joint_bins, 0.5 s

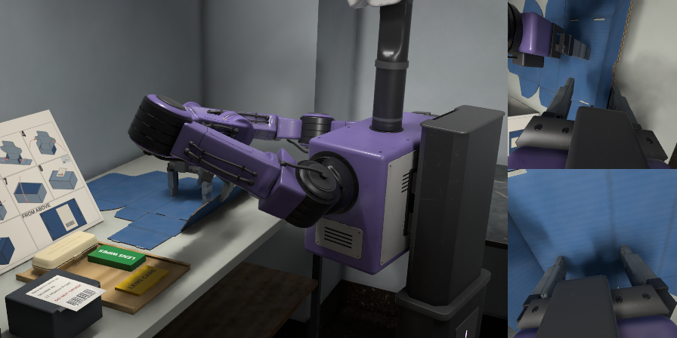R joints 83 -4 107 46 -66 -120 -13, 593 36 855, 0 0 -100, 98 21 0, 94. L joints 129 43 60 130 -85 -64 26, 468 76 920, 52 -22 -83, -85 -20 -48, 61. Torso joints 640. Base. Camera -559 1136 1475, 61 -72 -33, -76 -65 1

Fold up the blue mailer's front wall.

128 128 128 127 128 128 128 255 123 135 126 136 115 138 130 8 128 128 128 128
